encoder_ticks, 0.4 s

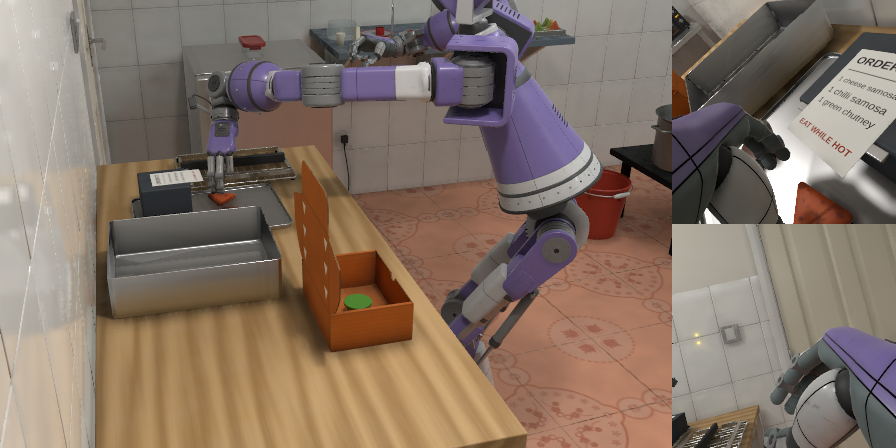R joints 51 99 -53 90 26 55 107, 456 -391 199, 25 87 -43, 86 0 50, 22, tips 15 28 124, 24 65 125, 6 65 125, -10 40 66. L joints 115 19 -104 45 72 -104 131, 621 277 60, -1 0 -100, 29 -96 0, 72, tips 15 -3 124, 24 -90 125, 6 -90 125, -10 -40 66. Torso joints 432. Base. Camera -112 1841 752, 25 -87 -43, -96 -28 0
2631,3171,1450,3075,2342,2670,3268,22,15,28,124,24,65,125,6,65,125,-10,40,66,3355,2264,862,2558,2871,860,3533,72,15,-3,124,24,-90,125,6,-90,125,-10,-40,66,432,0,0,2048

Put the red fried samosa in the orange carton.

2631,3170,1451,3074,2342,2671,3269,22,15,29,124,24,65,125,6,65,125,-10,40,66,3345,2256,863,2543,2865,870,3531,72,15,-3,124,24,-90,125,6,-90,125,-10,-40,66,432,0,0,2048
